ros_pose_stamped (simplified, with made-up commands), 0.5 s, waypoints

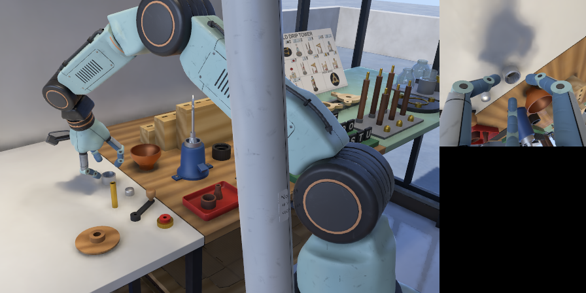R 600 95 60, 18 -34 -92, 42 -82 39, 50, tips 0 -33 146, 29 17 146, -29 16 147. Base. Camera -306 468 552, 69 -59 -42, -64 -77 3
pose: {position: {x: 0.5998, y: 0.0952, z: 0.0605}, orientation: {x: 0.953, y: 0.231, z: 0.046, w: 0.192}}
gripper: {position: 0.0503}
thumb: {thumb_x: 0.0000, thumb_y: -0.0326, thumb_z: 0.1463}
index: {index_x: 0.0293, index_y: 0.0169, index_z: 0.1463}
middle: {middle_x: -0.0288, middle_y: 0.0161, middle_z: 0.1467}
base: {forward: 0.0000, left: 0.0000, turn_left: 0.000}

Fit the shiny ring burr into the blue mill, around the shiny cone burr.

pose: {position: {x: 0.5998, y: 0.0952, z: 0.0565}, orientation: {x: 0.953, y: 0.230, z: 0.047, w: 0.192}}
gripper: {position: 0.0504}
thumb: {thumb_x: 0.0000, thumb_y: -0.0206, thumb_z: 0.1463}
index: {index_x: 0.0343, index_y: 0.0199, index_z: 0.1463}
middle: {middle_x: -0.0338, middle_y: 0.0201, middle_z: 0.1467}
